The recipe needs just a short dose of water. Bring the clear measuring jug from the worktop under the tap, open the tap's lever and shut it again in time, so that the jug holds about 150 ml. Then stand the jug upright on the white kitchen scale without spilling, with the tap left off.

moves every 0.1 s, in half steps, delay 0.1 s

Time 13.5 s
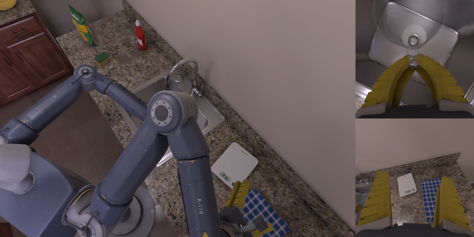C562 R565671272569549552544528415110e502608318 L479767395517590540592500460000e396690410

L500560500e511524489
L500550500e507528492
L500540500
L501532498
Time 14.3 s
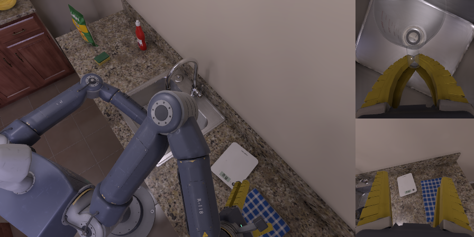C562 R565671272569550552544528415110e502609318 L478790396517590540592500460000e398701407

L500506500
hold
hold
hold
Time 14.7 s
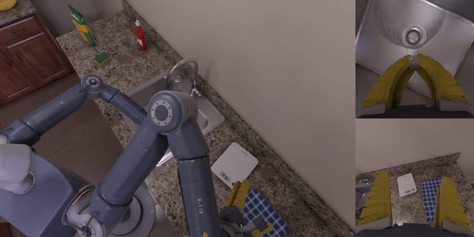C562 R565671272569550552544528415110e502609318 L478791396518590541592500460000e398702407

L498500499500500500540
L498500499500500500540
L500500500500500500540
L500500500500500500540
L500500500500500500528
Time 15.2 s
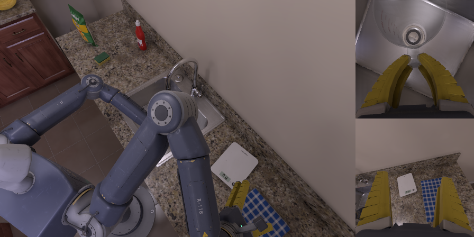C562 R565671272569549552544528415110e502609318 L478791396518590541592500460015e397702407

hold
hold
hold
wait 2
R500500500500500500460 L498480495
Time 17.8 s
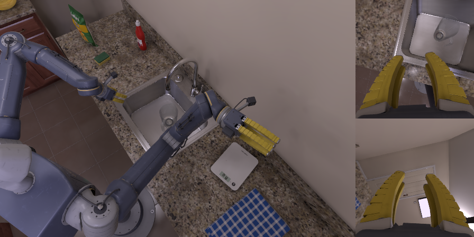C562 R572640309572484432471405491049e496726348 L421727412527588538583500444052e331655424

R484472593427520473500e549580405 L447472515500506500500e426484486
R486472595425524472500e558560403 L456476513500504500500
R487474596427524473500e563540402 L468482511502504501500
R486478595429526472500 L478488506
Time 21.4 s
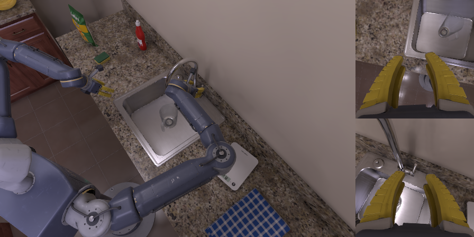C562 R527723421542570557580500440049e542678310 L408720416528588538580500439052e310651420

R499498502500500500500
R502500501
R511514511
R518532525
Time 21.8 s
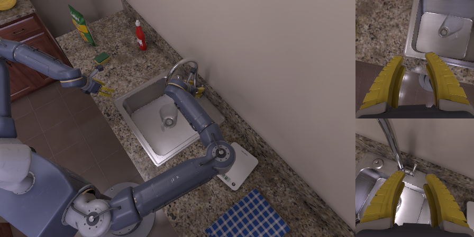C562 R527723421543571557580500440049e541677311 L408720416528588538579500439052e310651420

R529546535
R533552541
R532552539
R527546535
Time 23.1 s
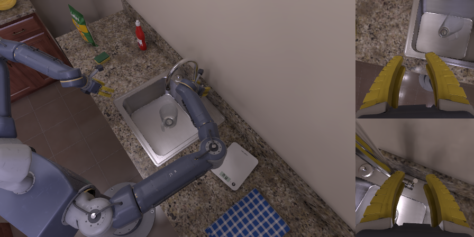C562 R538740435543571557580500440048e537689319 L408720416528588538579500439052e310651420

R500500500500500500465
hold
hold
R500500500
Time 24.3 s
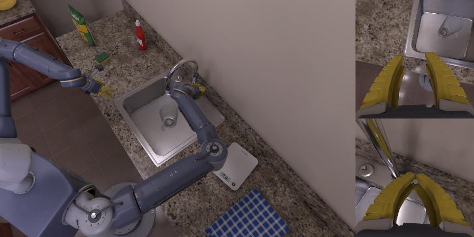C562 R535741432549562561580497439000e538691317 L408720416528588537579500439052e310651420

hold
hold
R497502497
hold
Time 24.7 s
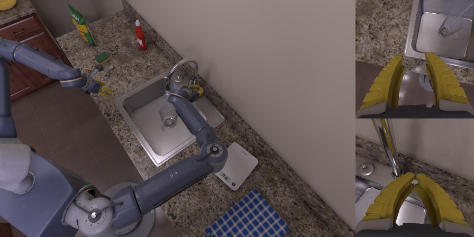C562 R533741431551559563580495440000e538692316 L408720416528588538579500439052e310651420

hold
hold
hold
hold
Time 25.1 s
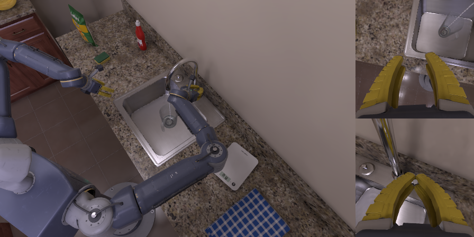C562 R533741431551559563580495440000e538692316 L408720416528588538580500439052e310651420

R500502500499500502508
hold
hold
R501500498
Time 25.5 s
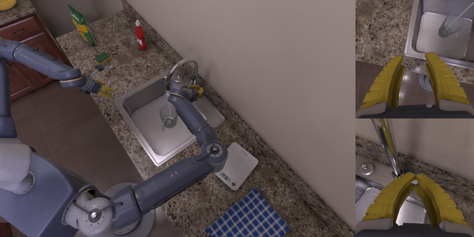C562 R533741431550560563580496440000e538692316 L408720416528588538580500439052e310651420

hold
hold
hold
hold
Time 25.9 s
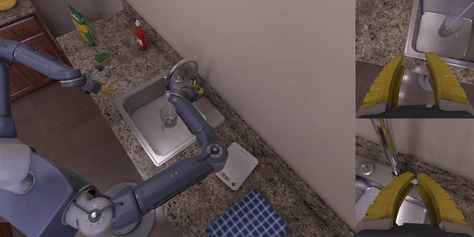C562 R533741431550560563580496440005e538692316 L408720416528588538579500439052e310651420

hold
hold
hold
hold
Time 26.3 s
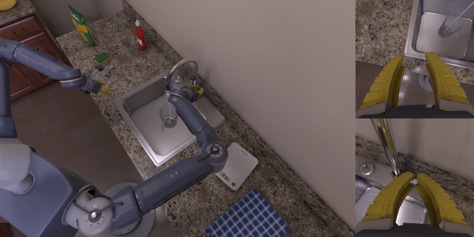C562 R533741431550560563580496440005e538692316 L408720416528588538580500439052e310651420

hold
hold
hold
hold
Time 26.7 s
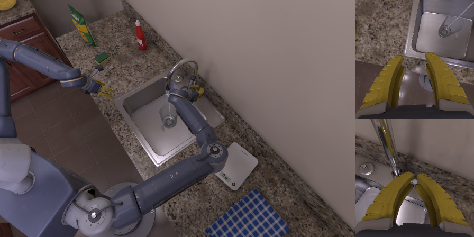C562 R533741431550560563580496440005e538692316 L408720416528588538580500439052e310651420

hold
hold
hold
hold
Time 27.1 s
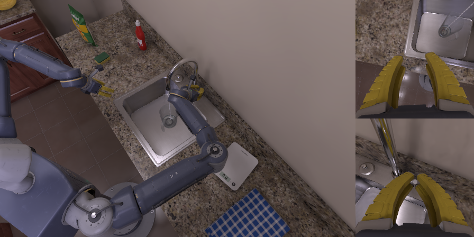C562 R533741431550560563580496440005e538692316 L408720416528588538580500439052e310651420

hold
hold
hold
hold
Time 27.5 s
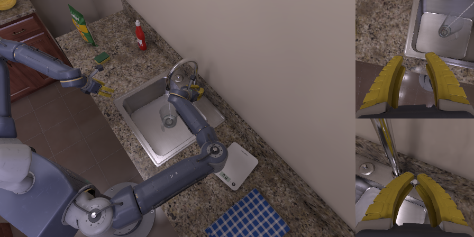C562 R533741431550560563580496440005e538692316 L408720416528588538580500439052e310651420

hold
hold
hold
hold
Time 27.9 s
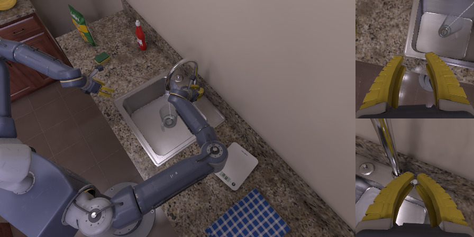C562 R533741431550560563580496440005e538692316 L408720416528588538580500439052e310651420

hold
hold
hold
hold
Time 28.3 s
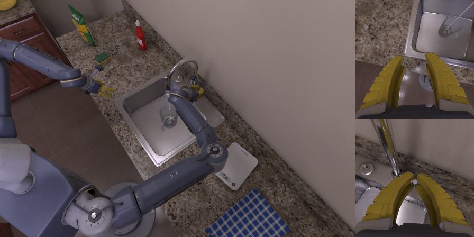C562 R533741431550560563580496440005e538692316 L408720416528588538580500439052e310651420

hold
hold
hold
hold
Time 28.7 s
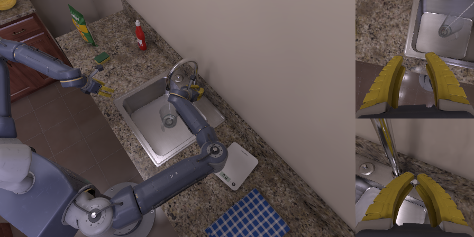C562 R533741431550560563580496440005e538692316 L408720416528588538580500439052e310651420

hold
R503500503499500502500
R512498509494500509500
R518496514490500513500
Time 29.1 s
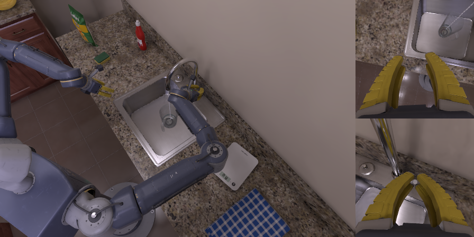C562 R533741431550560563580496440005e538692316 L408720416528588538580500439052e310651420

R524494516488502514500
R527492517490502513500
R526494515494500509500
R522496511496500505500
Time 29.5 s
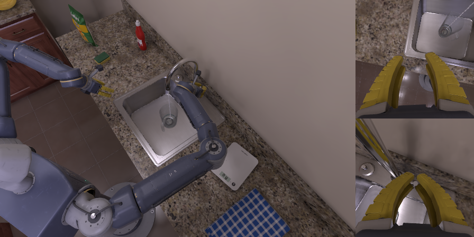C562 R536741434544569558580499440004e537688319 L408720416528588538580500439052e310651420

R518498509
R514498508
R513498505
hold
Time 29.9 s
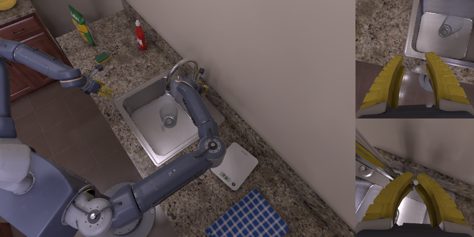C562 R539741435541572556580501440005e536688320 L408720416528588538579500439052e310651420

hold
R508496501501500496537
R503496497
R501498496503502497500
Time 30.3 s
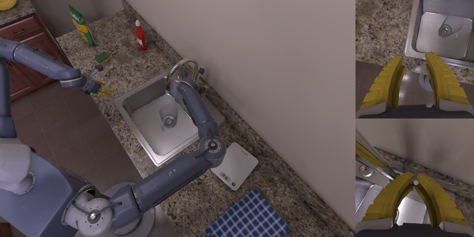C562 R539741435541572556580500440004e536688320 L408720416528588538580500439052e310651420

hold
hold
hold
hold
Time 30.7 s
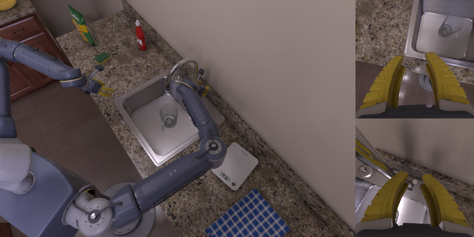C562 R539740435542571557580500440031e537688319 L408720416528588538579500439052e310651420

R500500500
hold
hold
R492486488500500500510
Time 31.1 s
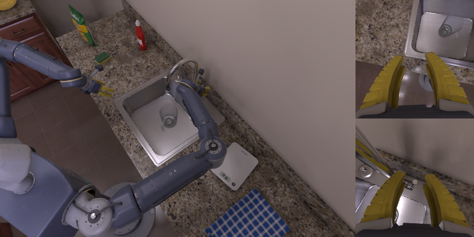C562 R539740435542571557580500440045e537688319 L408720416528588538580500439052e310651420

R480470475
R468456461
R458454453497498501500
R443466443495496502500
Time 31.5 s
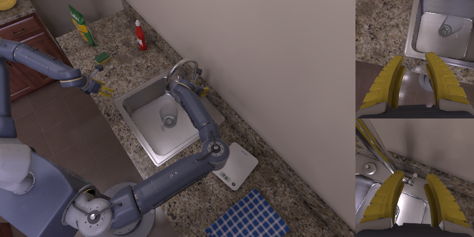C562 R536736431542571557580500440051e539685316 L408720416528588538579500439052e310651420

R431486436492496503500
R425506435489494506500
R422520437486494507500
R420528436484494507500
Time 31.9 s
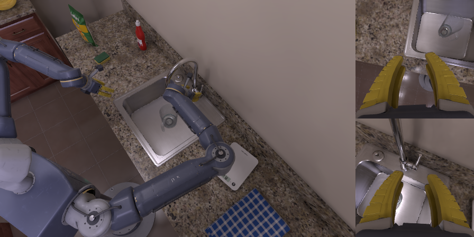C562 R523730419540573556582500442056e542680310 L408720416528588537579500439052e310651420

R419532438484492507500e499486504
R421538445486492507500
R424548448486492509500
R427562456484492509500
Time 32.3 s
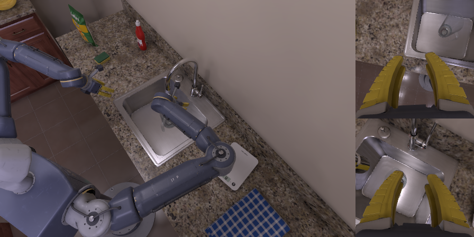C562 R504737403532580550585498447056e542678310 L408720416528588537579500439052e310651420

R431572464484492509500
R435578474486490509500
R444580480487490510500
R452576485488492508500
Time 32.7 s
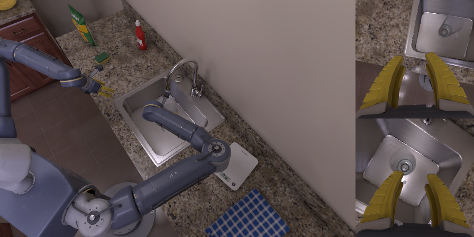C562 R489752395524587542588498453056e539684315 L408720416528588538580500439052e310651420

R461568491491494507500
R467558491491494505500
R471548491494494504500
R477536493496496505500
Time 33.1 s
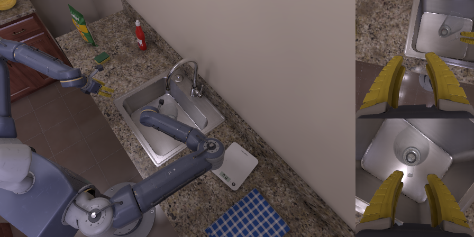C562 R481765393518591537590499457056e536693320 L408720416528588538580500439052e310651420

R483528495497498503500
R492516499497498501500
hold
hold
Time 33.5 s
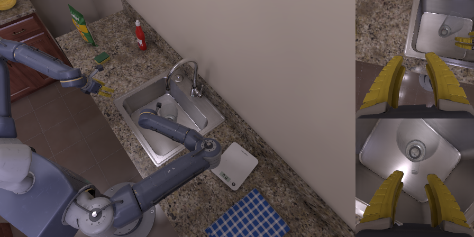C562 R476773392515593535592500460056e534697321 L408720416528588538580500439052e310651420

hold
R500514504
R503532508
R504546510
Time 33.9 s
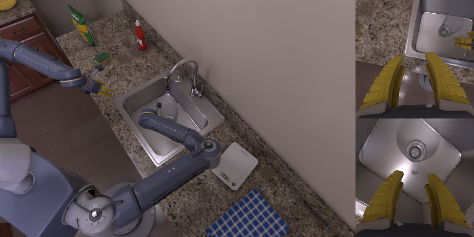C562 R476774392515593534592500460056e534698321 L408720416528588538579500439052e310651420

R506550511
R504546510
R505540509
R503532508
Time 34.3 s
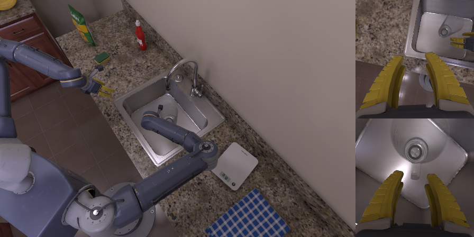C562 R477783394515593534592500460056e532705322 L408720416528588538580500439052e310651420

R502524505
R501512503
R500504500
R500502500500502500500
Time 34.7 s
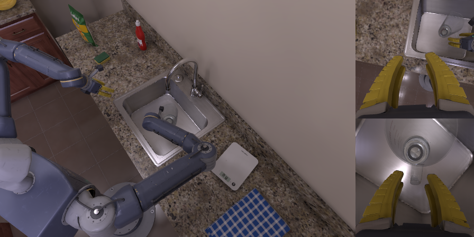C562 R478789396515593534592500460056e531709322 L408720416528588538580500439052e310651420

R500500500
hold
R500500500500500500460
R500502500500500500460
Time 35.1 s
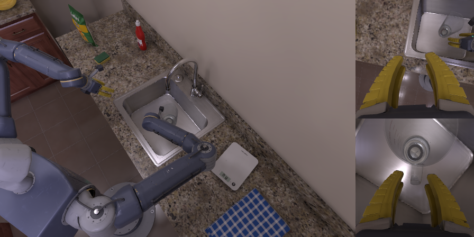C562 R478790396515593534591500459056e531709322 L408720416528588538579500439052e310651420

R500502500500500500460
R500502500
hold
R500500500500500500460
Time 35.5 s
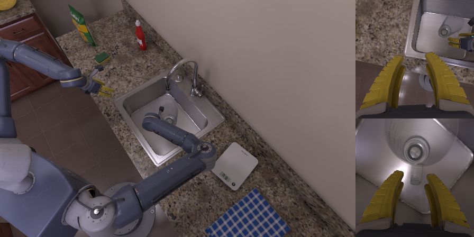C562 R478790396516593534591500459050e531709322 L408720416528588538579500439052e310651420

R500500500500500500461
hold
hold
hold
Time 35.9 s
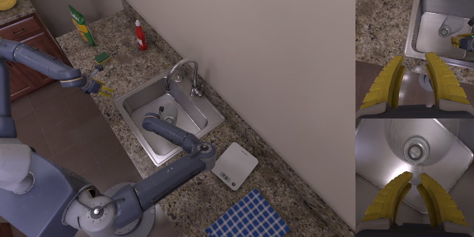C562 R478790396516593534591500459008e531709322 L408720416528588538580500439052e310651420

hold
hold
hold
hold
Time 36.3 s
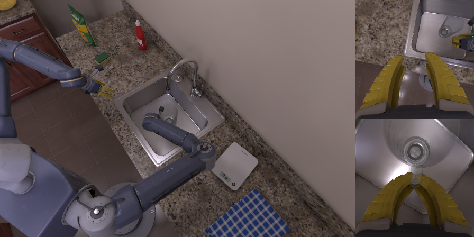C562 R478790396515593534591500459000e531709322 L408720416528588538580500439052e310651420

R500496500
hold
hold
hold
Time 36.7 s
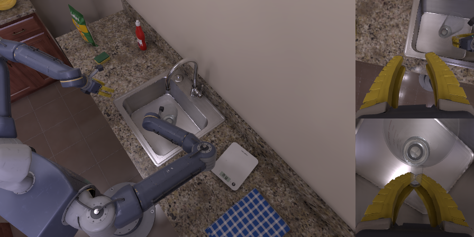C562 R478790396515593534591500459000e531709322 L408720416528588538580500439052e310651420

R500478500
R500454500
R500434500
R500422500
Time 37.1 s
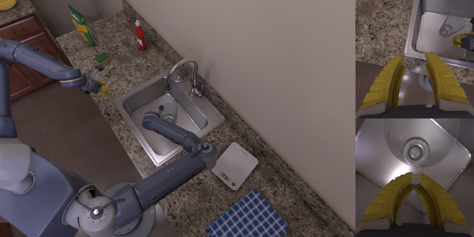C562 R478785396515593534591500459000e532706322 L408720416528588538579500439052e310651420

R499418502
R499424502
R500436500
R502448501
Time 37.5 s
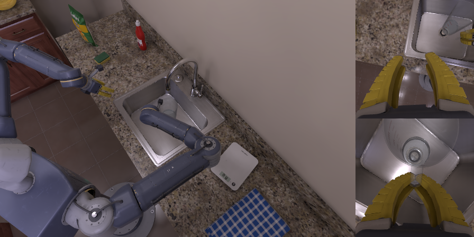C562 R478771396515593534591500459000e534694322 L408720416528588538579500439052e310651420

R500468500
hold
hold
hold
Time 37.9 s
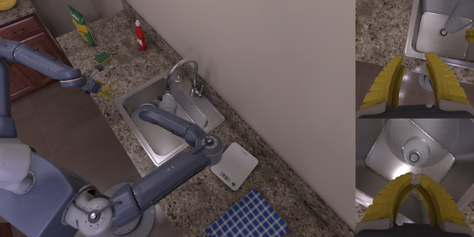C562 R478762395515593533591500459000e534689322 L408720416528588538580500439052e310651420

hold
R500498500503500499500
R499500502
hold
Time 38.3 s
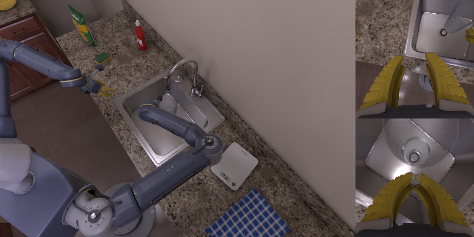C562 R478762396515593534591500459000e534689322 L408720416528588538580500439052e310651420

hold
hold
R504486489
R512474477
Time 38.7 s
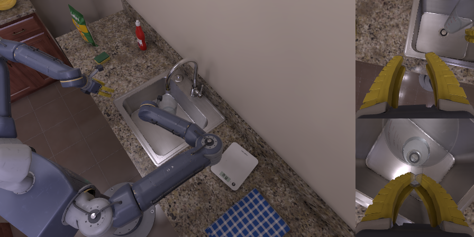C562 R478762396515593534591500459000e534689323 L408720416528588538580500439052e310651420

R518460466
R519450458
R523440449
R528434440503500499500
